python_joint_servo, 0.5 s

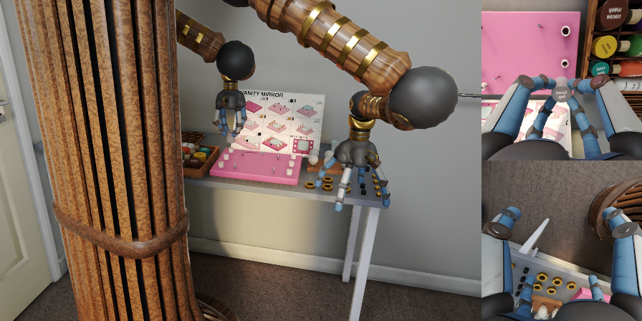R joints 98 66 -122 120 53 -77 -57, 410 -458 96, 0 0 -100, 0 100 0, 195, tips 0 -110 179, 109 0 179, 0 109 179, -109 0 179. L joints -74 64 108 109 -59 -83 -66, 562 110 139, 0 0 -100, -91 41 0, 38, tips 0 29 178, 29 0 178, 1 -28 179, -28 0 179. Torso joints 500. Base. Camera -654 -730 653, 77 50 -40, 55 -84 2
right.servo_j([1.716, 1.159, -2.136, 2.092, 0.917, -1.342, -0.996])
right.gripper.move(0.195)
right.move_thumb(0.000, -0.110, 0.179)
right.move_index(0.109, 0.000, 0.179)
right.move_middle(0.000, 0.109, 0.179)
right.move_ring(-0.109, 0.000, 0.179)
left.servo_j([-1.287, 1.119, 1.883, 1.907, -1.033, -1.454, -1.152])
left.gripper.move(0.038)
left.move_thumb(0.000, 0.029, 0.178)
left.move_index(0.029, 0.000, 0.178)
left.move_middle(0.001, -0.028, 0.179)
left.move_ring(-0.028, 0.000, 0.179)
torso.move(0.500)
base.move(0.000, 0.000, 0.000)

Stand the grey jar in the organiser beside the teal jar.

right.servo_j([1.717, 1.161, -2.136, 2.093, 0.918, -1.342, -0.997])
left.servo_j([-1.130, 1.035, 1.895, 1.937, -0.953, -1.495, -1.345])
left.gripper.move(0.023)
left.move_thumb(0.000, 0.019, 0.174)
left.move_index(0.015, 0.000, 0.171)
left.move_middle(0.000, -0.013, 0.172)
left.move_ring(-0.013, 0.000, 0.171)
torso.move(0.499)
